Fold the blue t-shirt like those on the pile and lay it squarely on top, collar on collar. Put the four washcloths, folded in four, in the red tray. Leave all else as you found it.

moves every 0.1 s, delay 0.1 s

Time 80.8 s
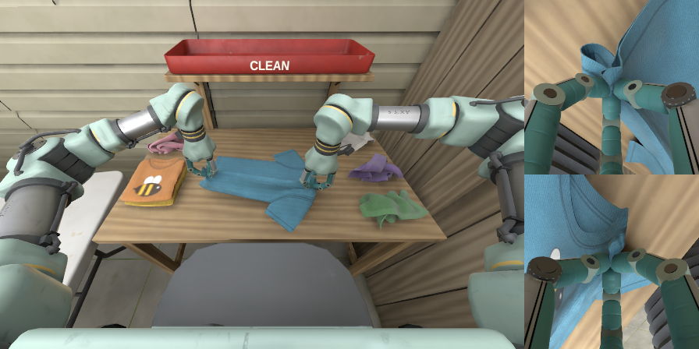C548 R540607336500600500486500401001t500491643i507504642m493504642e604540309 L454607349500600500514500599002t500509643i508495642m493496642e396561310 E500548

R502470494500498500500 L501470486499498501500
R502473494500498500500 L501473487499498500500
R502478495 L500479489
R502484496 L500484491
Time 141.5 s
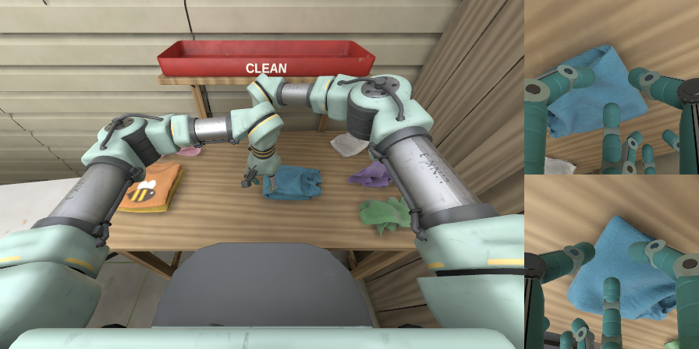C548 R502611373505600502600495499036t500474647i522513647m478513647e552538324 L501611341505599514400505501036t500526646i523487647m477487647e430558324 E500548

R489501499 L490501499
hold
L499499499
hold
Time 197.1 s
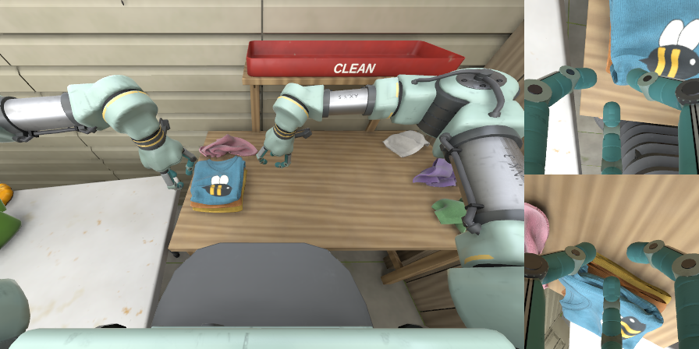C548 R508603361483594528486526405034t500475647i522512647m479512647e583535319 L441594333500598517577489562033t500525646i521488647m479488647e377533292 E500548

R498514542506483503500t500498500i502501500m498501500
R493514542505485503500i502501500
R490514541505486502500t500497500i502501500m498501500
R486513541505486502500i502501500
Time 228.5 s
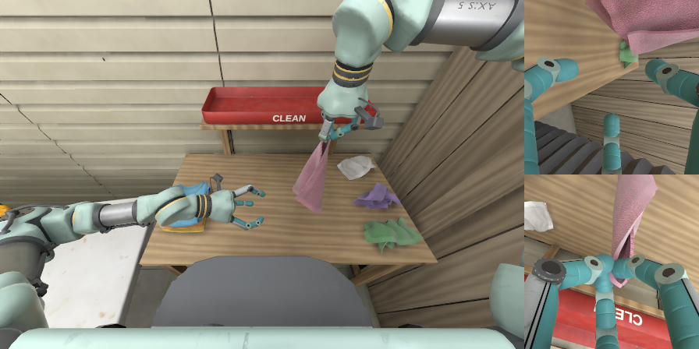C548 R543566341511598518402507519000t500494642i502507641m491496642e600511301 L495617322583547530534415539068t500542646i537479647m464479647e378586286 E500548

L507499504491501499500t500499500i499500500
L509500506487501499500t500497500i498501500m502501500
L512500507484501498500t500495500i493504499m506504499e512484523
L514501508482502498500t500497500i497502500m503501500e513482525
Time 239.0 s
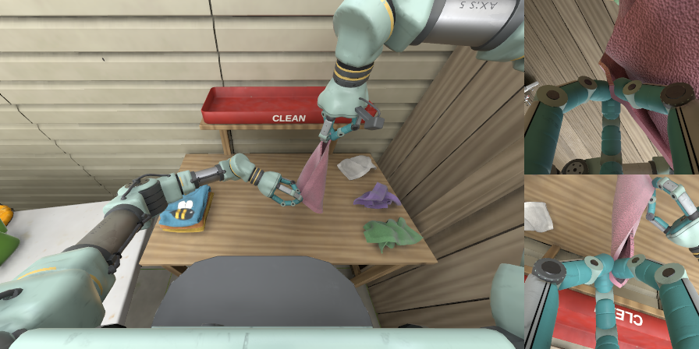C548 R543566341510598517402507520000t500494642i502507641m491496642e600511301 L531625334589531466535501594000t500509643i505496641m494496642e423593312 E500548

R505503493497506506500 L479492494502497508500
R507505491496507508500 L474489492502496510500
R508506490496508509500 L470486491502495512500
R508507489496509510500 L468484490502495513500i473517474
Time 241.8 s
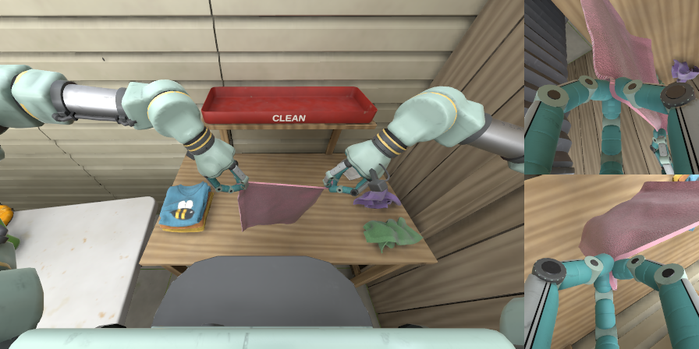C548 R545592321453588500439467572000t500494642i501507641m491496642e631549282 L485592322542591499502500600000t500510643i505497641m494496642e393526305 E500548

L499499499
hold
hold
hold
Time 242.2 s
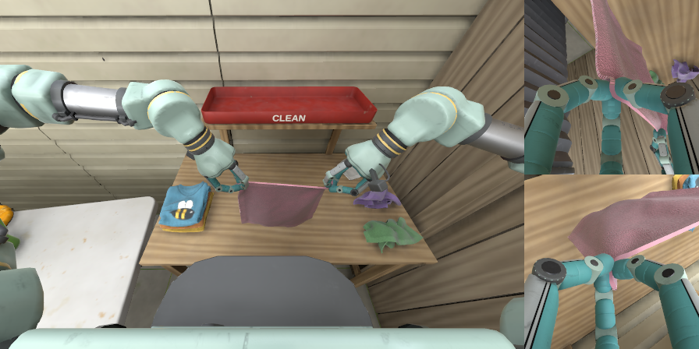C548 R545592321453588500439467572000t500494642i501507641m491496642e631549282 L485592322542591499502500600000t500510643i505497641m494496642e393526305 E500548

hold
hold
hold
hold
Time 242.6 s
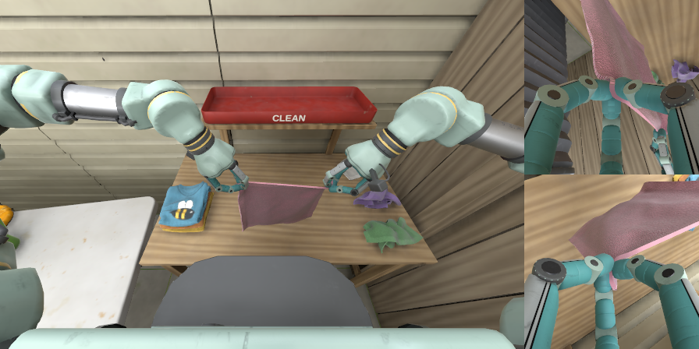C548 R545592321453588500439467572000t500494642i501507641m491496642e631549282 L485592322542591499502500600000t500510643i505497641m494496642e392526305 E500548

hold
hold
hold
hold
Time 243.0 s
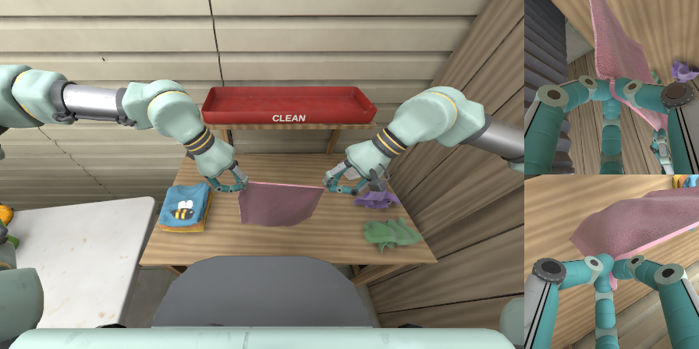C548 R545592321453588500439467572000t500494642i501507641m491496642e631549282 L485592322542591499502500600000t500510643i505497641m494496641e392526305 E500548

hold
hold
hold
hold
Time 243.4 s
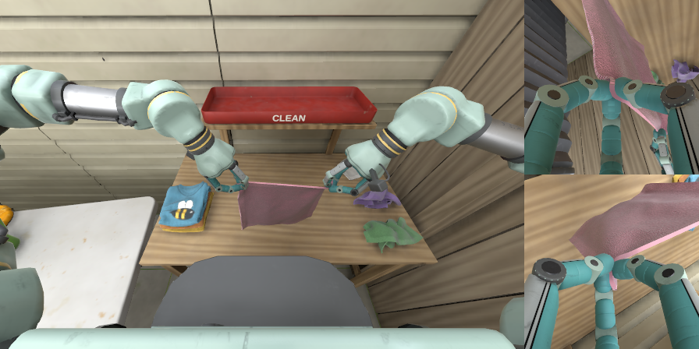C548 R545592321453588500439467572000t500494642i501507641m491496642e631549282 L485592322542591499502500600000t500510643i505497641m494496641e392526305 E500548

hold
hold
hold
hold
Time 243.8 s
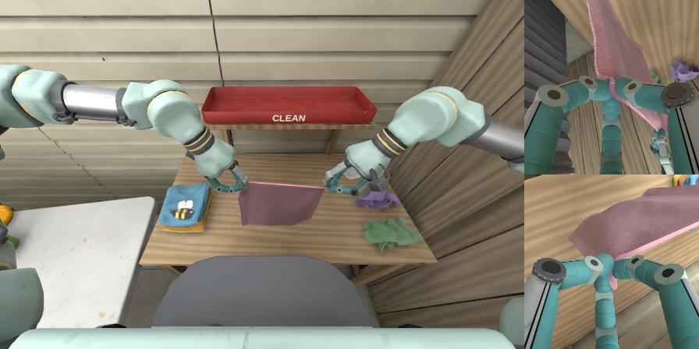C548 R545592321453588500439467572000t500494642i501507641m491496642e631549282 L485592322542591499502500600000t500510643i505497641m494496641e392526305 E500548

hold
hold
hold
hold
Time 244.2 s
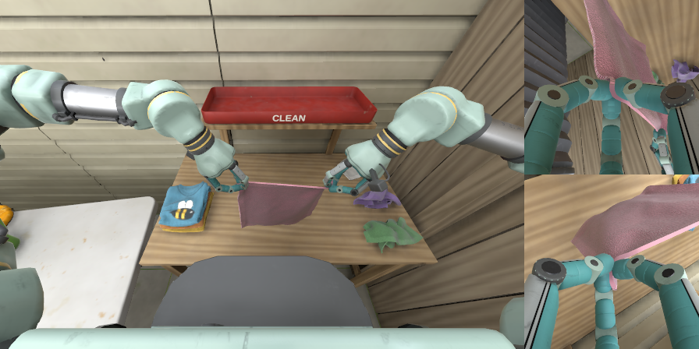C548 R545592321453588500439467572000t500494642i501507641m491496642e631549282 L485592322542591499502500600000t500510643i505497641m494496641e392526305 E500548

hold
hold
hold
hold
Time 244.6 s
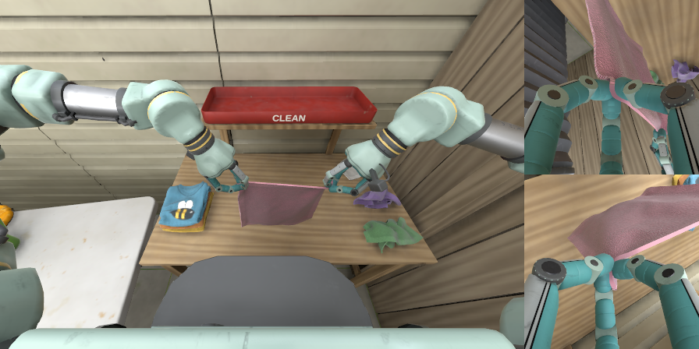C548 R545592321453588500439467572000t500494642i501507641m491496642e631549282 L485592322542591499502500600000t500510643i505497641m494496641e392526305 E500548

hold
hold
hold
hold
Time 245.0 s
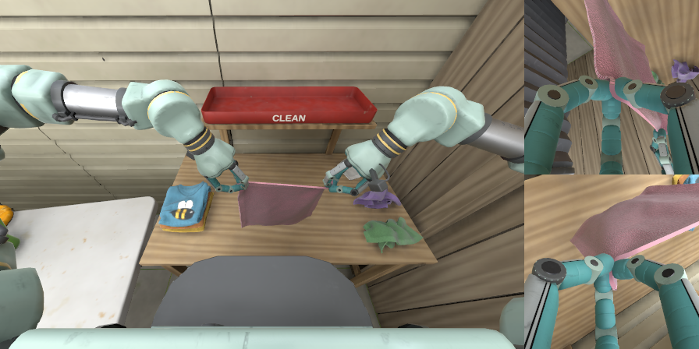C548 R545592321453588500439467572000t500494642i501507641m491496642e631549282 L485592322542591499502500600000t500510643i505497641m494496641e392526305 E500548

hold
hold
hold
hold
hold
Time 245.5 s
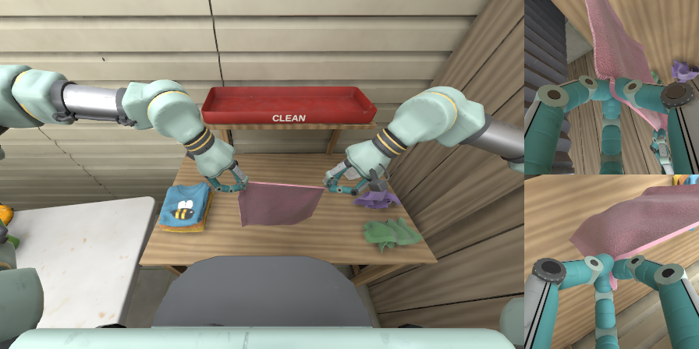C548 R545592321453588500439467572000t500494642i501507641m491496642e631549282 L485592322542591499502500600000t500510643i505497641m494496641e392526305 E500548

R500498502501499499500e497497504 L499499502
R500499507e497495505 L500499507501500501500
R499499514502498498500 L500499513
R499500520503497497500 L500500519502500501500
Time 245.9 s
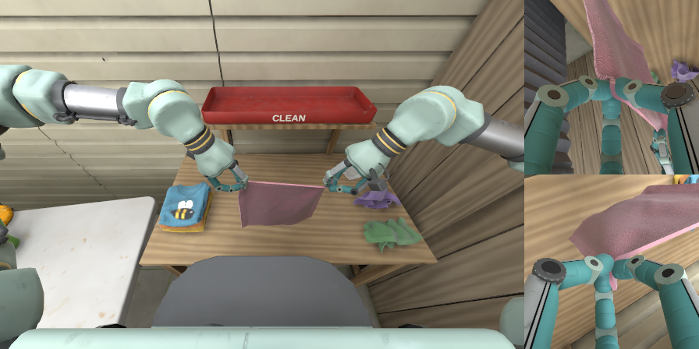C548 R545592322453588500438467571000t500494642i501507641m491496642e630548283 L485592323542591499502500600000t500510643i505497641m494496641e393526305 E500548

R499500525504495496500 L500500525502499501500
R499501529505494496500 L500501529502499502500
R499501530505494496500 L500501531502500502500
R499502531505494496500 L500502531502500502500e514500509
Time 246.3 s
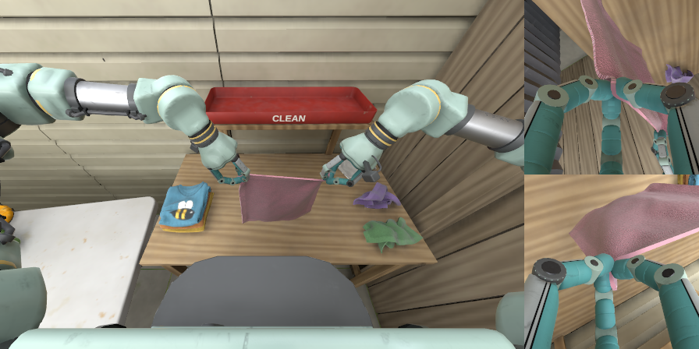C548 R545592330456590501434467567000t500494642i501507641m491496642e627547287 L485592331541591501501498600000t500510643i505497641m494496641e395526307 E500548

R499502531506494495500 L500503531503500502500
R499503531506495495500 L500503531
R500503531506495496500 L500503532503499501500
R500504532505496497500 L499504532503499501500
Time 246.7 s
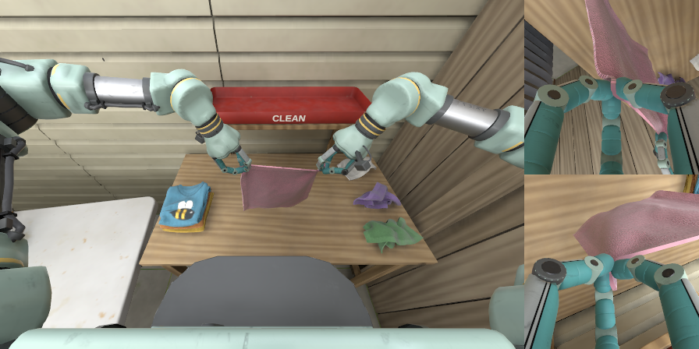C548 R545594340460592504428466560000t500494642i501507641m491496642e622546293 L485593341539592503502496600000t500510643i505497641m494496641e399526309 E500548

R500505534505498498500 L499506534504499501500
R499507536505499499500 L499507536505500501500
R500509537505500499500 L500509537505500500500
R500510536505500500500 L500510536505500500500
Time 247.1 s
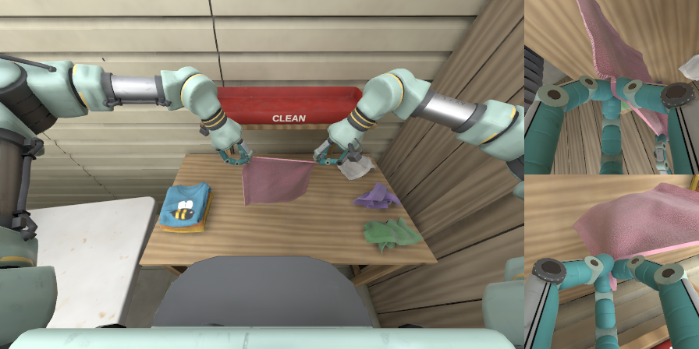C548 R545596351463592507425465556000t500494642i501507641m491496642e618546298 L485596352537593506501493600000t500510643i505497641m494496641e404528312 E500548

R500512531504500500500 L500512531505500500500
R500514524504500500500 L499514524504500500500
R500517513504500500500 L499517513504500500500
R500520502 L499520502
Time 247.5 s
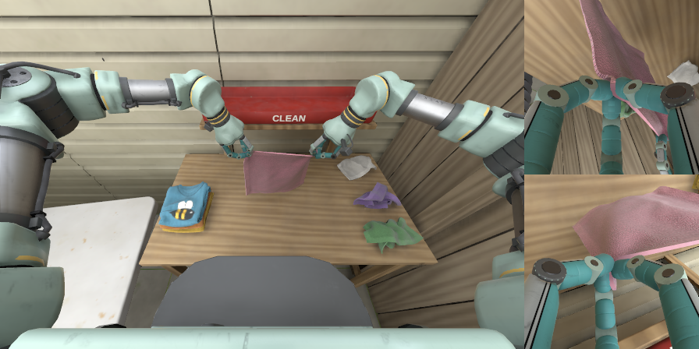C548 R545600362463592511425463554000t500494642i501507641m491496642e613548302 L485600363537592511501488599000t500510643i505497641m494497641e407532315 E500548

R500524492 L499524492
R499526485 L499527485
R499527480 L499527481
R499525478 L499525478
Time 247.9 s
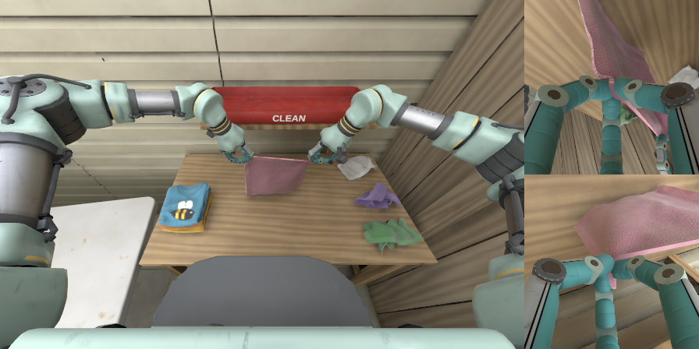C548 R545607362463592513425462553000t500494642i501507641m491496642e614553301 L485607363537592513501486599000t500510643i505497641m494497641e407536315 E500548

R499522475 L499522475
R500520473 L499520473e494507498
R499518471e509508490 L499518471
R500518470 L499518470
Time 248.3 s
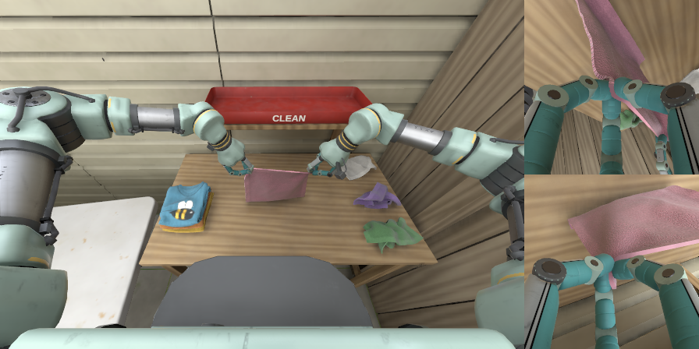C548 R545615355463592514425461553000t500494642i501507641m491496642e618557298 L485615356537592513501486599000t500510643i505497641m494497641e404540315 E500548

R499518471 L499518470
R499519471 L499520471
R499520472 L499521472
R499520473 L499521473
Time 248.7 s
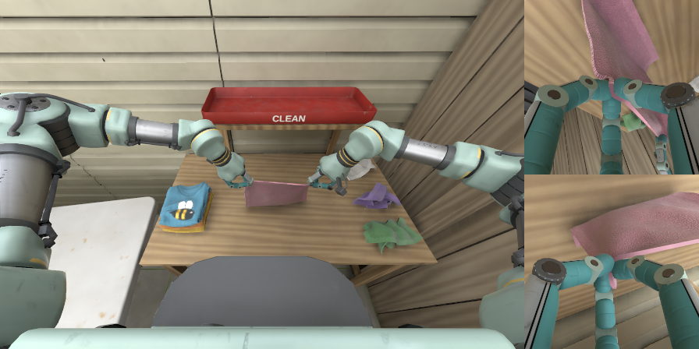C548 R545622346463592514425461553000t500494642i501507641m491496642e621560294 L485622347537592513501486599000t500510643i505497641m494497641e402542314 E500548

R499521473 L499520473
R499521473 L499520473
R500521473 L499520473
R500520473 L499520473
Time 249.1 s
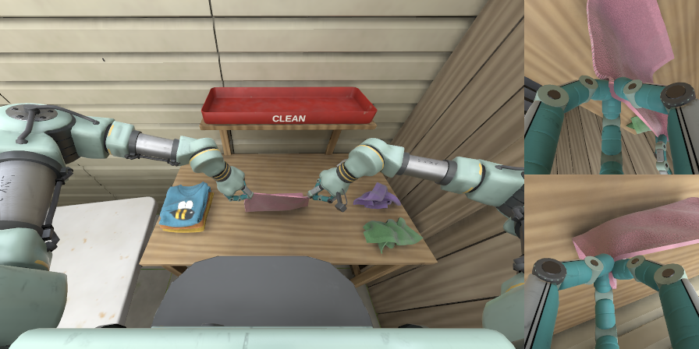C548 R545629338463592514425461553000t500494642i501507641m491496642e624564290 L485629339537592513501486599000t500510643i505497641m494497641e401546314 E500548

R499519473 L499520472
R499519472 L499519472e498516499
R499518472e505517488 L499518472e499516499
R499517472499500500500e504523486 L499518471499500500500e499516499
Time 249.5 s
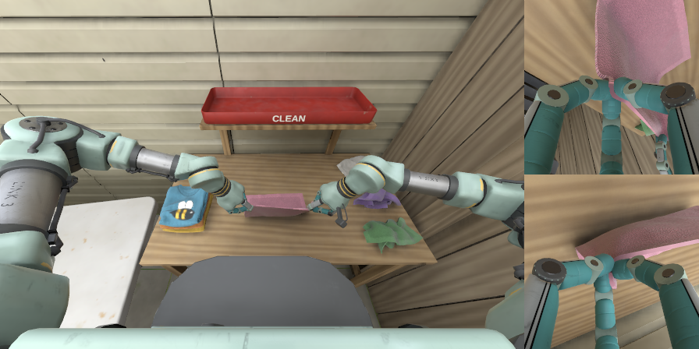C548 R545636329463592514425461553000t500494642i501507641m491496642e626568286 L485636330538592513501486599000t500510643i505497641m494497641e400552313 E500548

R500516471498500500500e504525484 L499516471498500500500e499517498
R500515470498500500500e503527482 L499516470e499517498
R500515470498500500500e502525482 L499515470498500500500
R499514470498500500500e501525482 L499515469498500500500
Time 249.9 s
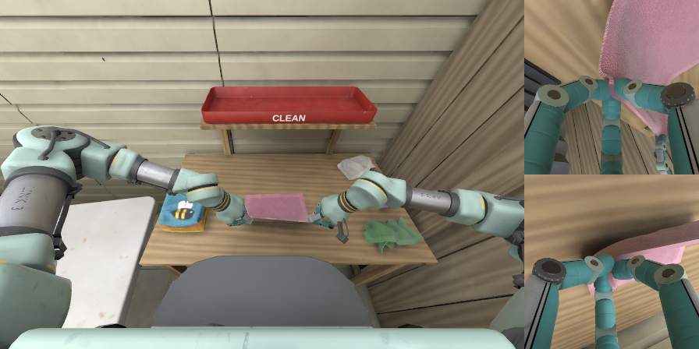C548 R545641321463592512425462554000t500494642i501507641m491496642e628575281 L485641321538592511501487599000t500510643i505497641m494497641e399557313 E500548

R499513472498500500500e502522482 L499513471498500500500
R499511474498500500500e501520484 L499511474498500500500
R499508479e501515487 L499508479498500500500
R500506484e500511490 L499506484
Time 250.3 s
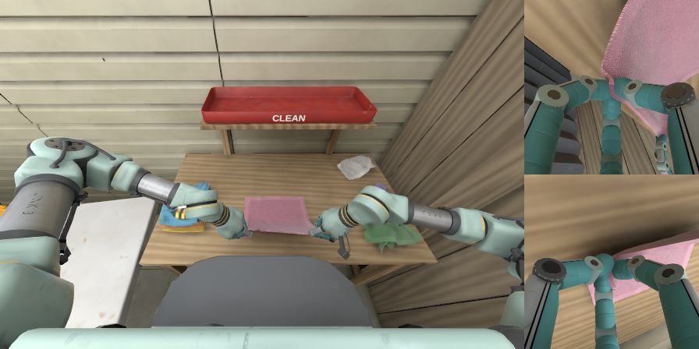C548 R545646312462592510425463555000t500494642i501507641m491496642e629582275 L485646312537592509501489599000t500510643i505497641m494497641e399562312 E500548

R500503490499500500500 L499503490
hold
hold
hold
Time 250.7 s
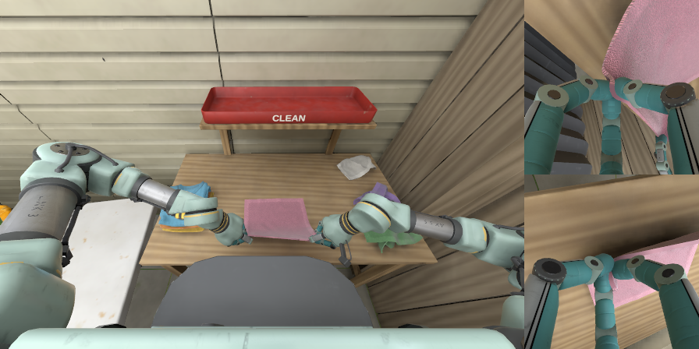C548 R545648308462592509425464555000t500494642i501507641m491496642e629585272 L485648309538592508501491600000t500510643i505497641m494496641e399565312 E500548

hold
hold
hold
R498499499
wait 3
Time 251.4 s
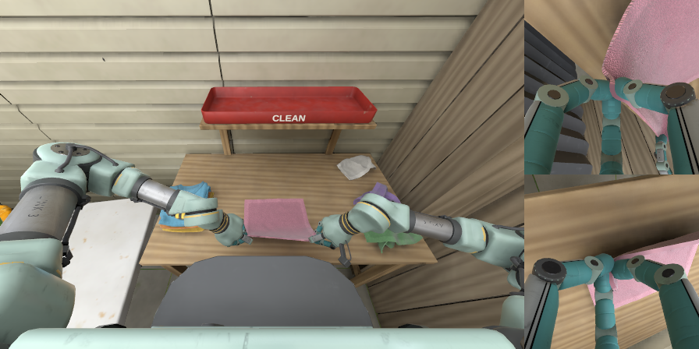C548 R544648308462592509425464555000t500494642i501507641m491496642e629585272 L485648309537592508501491600000t500510643i505497641m494497641e399565312 E500548

hold
R500497501500500499500 L500498501499500500500
R500496505499500499500 L499496504
R500494510498500499500 L499495508497500500500
R500493515496500500500 L499494512496500500500
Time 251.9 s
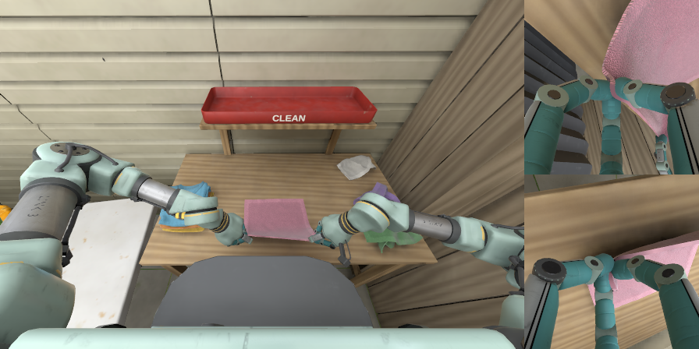C548 R545648308463593508425465556000t500494642i501507641m491496642e629585273 L485648309537592507501492600000t500510643i505497641m494496641e399564312 E500548

R500492520495500500500 L499492516495500500500
R500491523495500500500 L499491520495499500500
R499491525495500500500 L499491522495499499500
R499492525495500500500 L499492523495500499500e505485504
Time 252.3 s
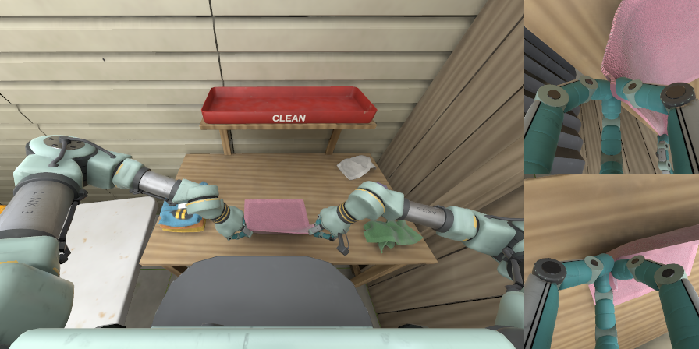C548 R545646314463593504425468557000t500494642i501507641m491496642e627584277 L484646314537593503501497600000t500510643i505497641m494496641e399560313 E500548

R499492526496500500500 L499492524495500499500
R500492526496500500500 L499492525496500500500
R499492527497500500500 L499492526497500500500
R499493526497500500500 L499493526497500500500
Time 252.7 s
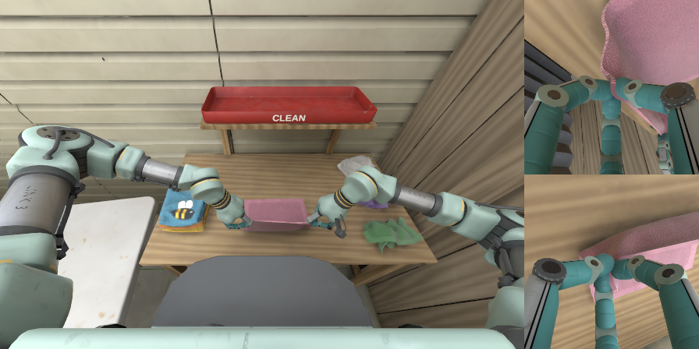C548 R545644322463593499425471559000t500494642i501507641m491496642e624583282 L484644322538593498501502600000t500510643i505497641m494496641e401556314 E500548

R498495526497500500500 L499494526497500500500
R499496526497500499500 L499496526496500500500
R499499526496500499500 L498499526
R499501525 L498502525497500500500
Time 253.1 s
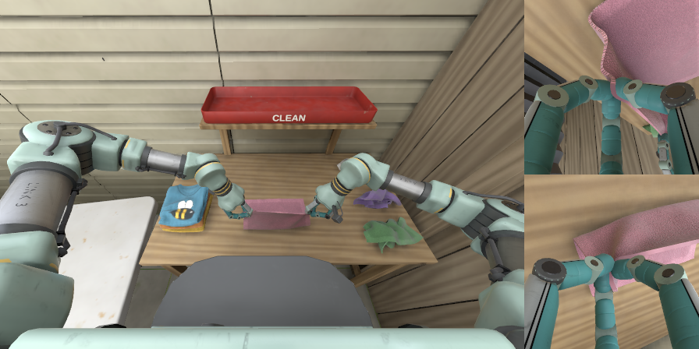C548 R544642331463593495425473560000t500494642i501507641m491496642e620582288 L484642330537593494501506600000t500510643i505497641m494496641e403554315 E500548

R499505525497500500500 L499505525497500500500
R499507525497500500500 L499507525497500500500
R499510525497500500500 L499509524497500500500
R499512524497500500500 L499511524497500500500
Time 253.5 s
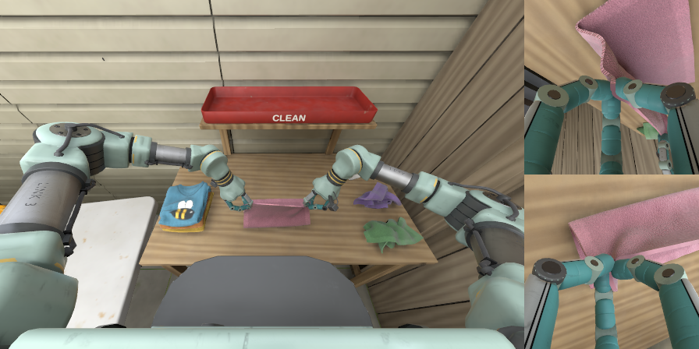C548 R544644339463593492424475561000t500494642i501507641m491496642e615582293 L484644339537592491501510600000t500510643i505497641m494496641e406556316 E500548

R499513522 L499513523497500499500
R499513521498500500500 L499514522
R500514520498500500500 L499515519497499500500
R500515519497501499500 L499515518
